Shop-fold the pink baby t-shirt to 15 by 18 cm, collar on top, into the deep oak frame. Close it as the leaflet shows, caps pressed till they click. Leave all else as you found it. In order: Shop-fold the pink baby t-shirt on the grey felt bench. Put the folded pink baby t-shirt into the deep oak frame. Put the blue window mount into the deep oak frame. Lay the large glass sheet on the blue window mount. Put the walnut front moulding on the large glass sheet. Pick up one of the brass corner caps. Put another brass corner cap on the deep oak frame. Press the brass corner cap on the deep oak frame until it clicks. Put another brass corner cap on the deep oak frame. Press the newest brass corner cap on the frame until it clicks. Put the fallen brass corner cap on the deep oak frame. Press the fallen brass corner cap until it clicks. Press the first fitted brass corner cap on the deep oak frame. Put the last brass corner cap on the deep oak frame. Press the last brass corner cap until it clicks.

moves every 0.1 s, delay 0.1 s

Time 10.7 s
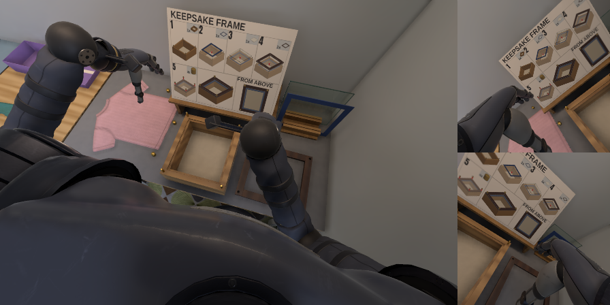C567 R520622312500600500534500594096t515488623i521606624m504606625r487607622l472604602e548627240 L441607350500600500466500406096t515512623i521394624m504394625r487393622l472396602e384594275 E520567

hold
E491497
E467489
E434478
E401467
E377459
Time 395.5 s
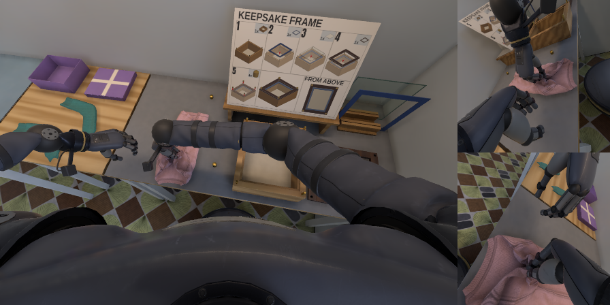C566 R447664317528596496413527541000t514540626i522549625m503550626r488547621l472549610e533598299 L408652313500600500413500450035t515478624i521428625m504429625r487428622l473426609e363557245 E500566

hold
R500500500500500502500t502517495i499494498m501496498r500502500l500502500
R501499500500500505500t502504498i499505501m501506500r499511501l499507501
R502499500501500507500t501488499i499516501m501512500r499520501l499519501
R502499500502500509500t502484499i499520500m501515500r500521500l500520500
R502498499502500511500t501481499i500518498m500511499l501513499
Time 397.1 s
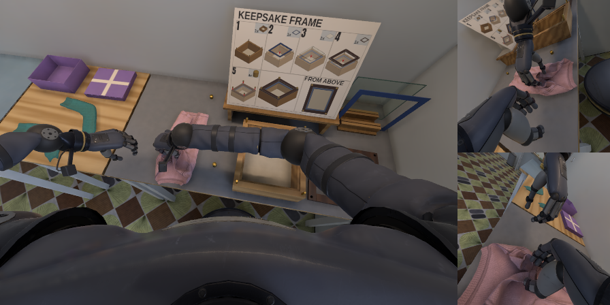C566 R444662319500600500409500542033t515523624i521571626m504570625r487571622l473573609e545604298 L408652313500600500413500450035t515478624i521428625m504429625r487428622l473426609e363557245 E500566

R496483501
R500481499501501500500
R503484497501503500500
R508491492500505500500
R512496487500507500500
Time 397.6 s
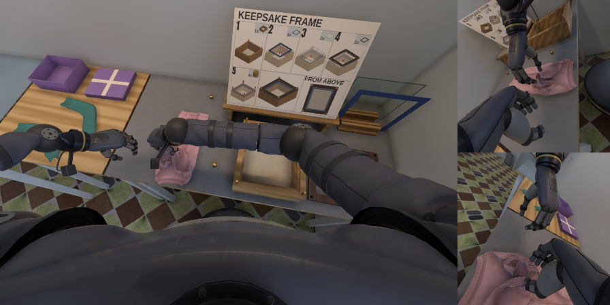C566 R443655318500600500410500544033t515523624i521571626m504570625r487571622l473573609e544602299 L408652313500600500413500450035t515478624i521428625m504429625r487428622l473426609e363557245 E500566

R515498485500508500500
R515498485500508500500e514508494
R515499486500508500500e513507494
R515499485499508500500e512508493
R515499485499508500500
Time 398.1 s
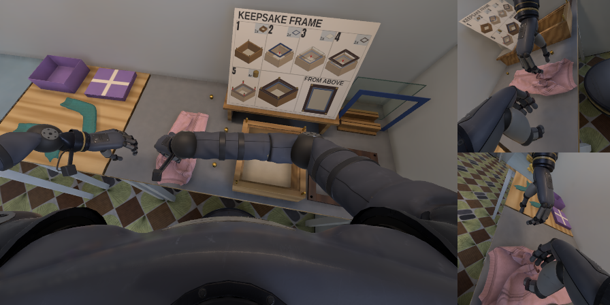C566 R451654311500600500418500557033t515523624i521571626m504570625r487571622l473573609e551606296 L408652313500600500413500450035t515478624i521428625m504429625r487428622l473426609e363557245 E500566

R515498486500508500500
R515499486500508499500
R515498485500508499500
R515499485500508500500
R514499486500508500500
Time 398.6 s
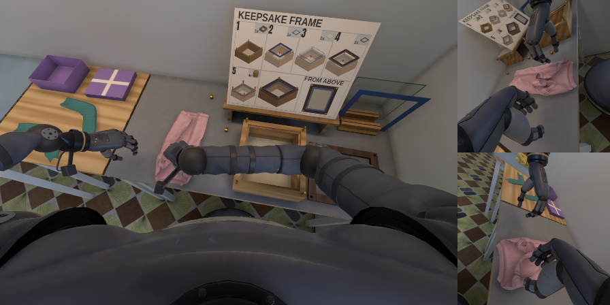C566 R459653303500600500428500569033t515523624i521571626m504570625r487571622l473573609e557611291 L408652313500600500413500450035t515478624i521428625m504429625r487428622l473426609e363557245 E500566

R512499488500507499500
R510499491500505499500
R506499494500503500500
R504500495500502500500
hold
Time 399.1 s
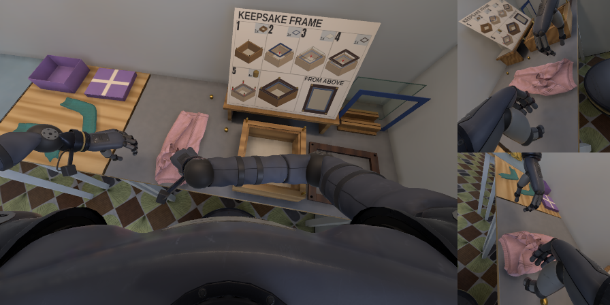C566 R464652298500600500435500576033t515523624i521571626m504570625r487571622l473573609e560615286 L408652313500600500413500450035t515478624i521428625m504429625r487428622l473426609e363557245 E500566

hold
hold
R500501500500501500500t500501500i500498499r500497500l500498500 L504500498501499500500t500499500r500504500l500504500
R500503500t500506499i500496499m500499500 L509501495501497500500t500494499i500502500m500501500
R499505499500501500500t500501500i500499500m500500501r500498500l500498500 L513503492500496499500t500497500i500503500m500503500l500503500
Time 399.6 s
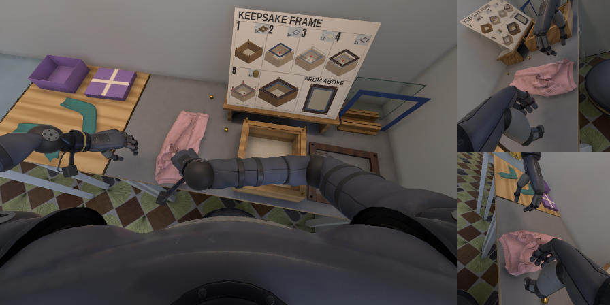C567 R464653297500600500436500577032t515523624i521570625m504570625r487570622l473572609e560615286 L410652313500600500414500449034t515478624i521428625m504429625r487430622l472428609e363557245 E500566

R499507499501502501500t500505500i500497500m500499500 L516504491500496499500t500497500i500501500m500501500
R498508499501503501500t500500501i500500501m500498500 L519505489501495499500t500493499i500504500m500502500
R498509499501503501500t500503500i500498500e498502497 L521505488501494499500t500499500i500501500
R498509499501502501500t500499500i500501500 L522505487501494499500t500495499i500504499m500503499
R498509500501502501500t500499500 L522504488501494499500t500504501i499500500m500501500
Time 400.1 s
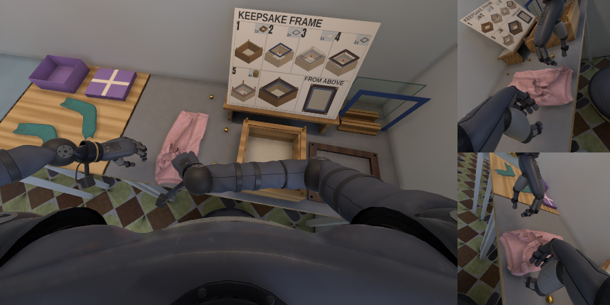C566 R463657297499600502439498579025t515527624i521567625m504568625r487568622l473571609e560616284 L419655307502600501419502441024t515471624i521432625m504431625r487432622l472430609e363557244 E500566

R498509500501503500500 L521504488501494499500i500500501
R498509499501503500500 L521505488501494498500i500499501
R498509499501502501500 L519508490501496498500
R498510499501502501500 L516512493501497499500
R499508500501503501500 L511515496500498500500
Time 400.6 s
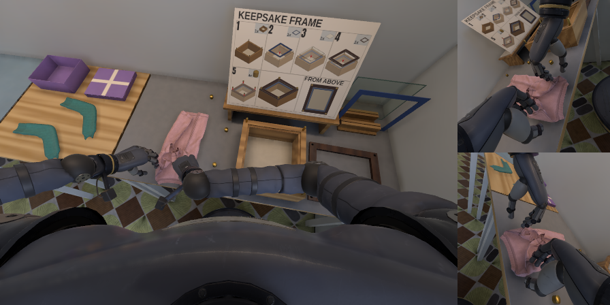C566 R462662297498600503443496582027t515526624i521568625m504568625r487568622l473571609e558618281 L430658301504600504425505434027t515474624i521432626m504432625r487432622l472430609e363560244 E500566

R499506500 L507515498
R499505500 L503512500
R499503499500501500500 L502508499
R500501499 L502504500
hold
